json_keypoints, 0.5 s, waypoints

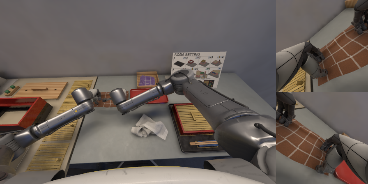R 567 102 836, 2 -1 -100, 100 -2 2, 62, tips 12 12 133, 25 88 135, 6 93 134, -11 88 131. L 576 285 837, 1 5 -100, -100 -3 -1, 36, tips 14 -25 134, 25 -78 136, 7 -77 135, -11 -77 131. Base. Head -3 50. Camera 131 -2 1453, 64 -3 -77, -5 -100 0
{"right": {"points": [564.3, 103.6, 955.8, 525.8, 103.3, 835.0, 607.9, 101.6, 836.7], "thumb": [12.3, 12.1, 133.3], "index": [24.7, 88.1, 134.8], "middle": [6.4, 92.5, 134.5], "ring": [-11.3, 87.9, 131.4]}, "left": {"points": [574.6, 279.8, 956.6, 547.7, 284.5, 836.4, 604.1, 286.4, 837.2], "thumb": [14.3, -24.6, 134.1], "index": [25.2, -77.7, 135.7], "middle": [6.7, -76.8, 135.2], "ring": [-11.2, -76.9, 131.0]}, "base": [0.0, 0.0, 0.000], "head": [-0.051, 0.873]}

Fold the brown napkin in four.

{"right": {"points": [560.2, 102.4, 952.8, 541.2, 102.2, 832.3, 585.0, 101.3, 833.4], "thumb": [15.3, 38.6, 130.6], "index": [24.1, 71.4, 133.4], "middle": [6.4, 80.6, 134.2], "ring": [-11.3, 82.4, 131.3]}, "left": {"points": [574.8, 279.8, 954.3, 547.6, 284.6, 834.3, 603.1, 286.5, 834.6], "thumb": [14.2, -24.7, 134.1], "index": [24.7, -76.1, 135.7], "middle": [6.6, -76.4, 135.3]}, "base": [0.2, -0.1, 0.000], "head": [-0.050, 0.873]}
